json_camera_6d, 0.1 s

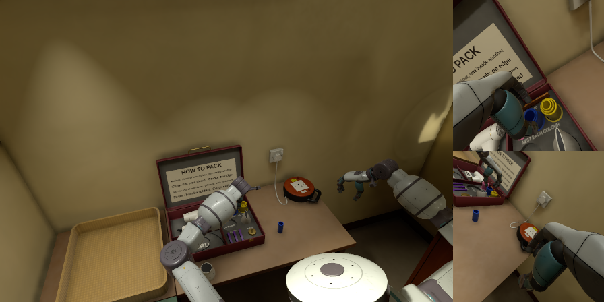R 641 224 1445, 3 82 58, -66 -42 62, 58, tips 22 19 153, 30 97 155, 5 97 155. L 54 289 1566, 1 82 58, 31 55 -78, 48, tips 21 -24 153, 30 -92 154, 6 -92 154. Base. Camera 1249, -3 -82 -57
{"right": {"position": [0.641, 0.224, 1.445], "rotation": [-0.750, 0.398, -0.529, -0.661, -0.418, 0.623], "gripper": 0.058, "thumb": [0.022, 0.019, 0.153], "index": [0.030, 0.097, 0.155], "middle": [0.005, 0.097, 0.155]}, "left": {"position": [0.054, 0.289, 1.566], "rotation": [0.952, -0.184, 0.245, 0.307, 0.547, -0.779], "gripper": 0.048, "thumb": [0.021, -0.024, 0.153], "index": [0.030, -0.092, 0.154], "middle": [0.006, -0.092, 0.154]}, "base": [0.000, 0.000, 0.000]}

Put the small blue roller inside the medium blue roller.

{"right": {"position": [0.642, 0.224, 1.445], "rotation": [-0.750, 0.398, -0.529, -0.661, -0.419, 0.622], "gripper": 0.058, "thumb": [0.022, 0.019, 0.153], "index": [0.030, 0.097, 0.155], "middle": [0.005, 0.097, 0.155]}, "left": {"position": [0.095, 0.291, 1.540], "rotation": [0.955, -0.178, 0.239, 0.298, 0.548, -0.782], "gripper": 0.048, "thumb": [0.022, -0.024, 0.154], "index": [0.029, -0.092, 0.154], "middle": [0.006, -0.092, 0.154]}, "base": [0.000, 0.000, 0.000]}
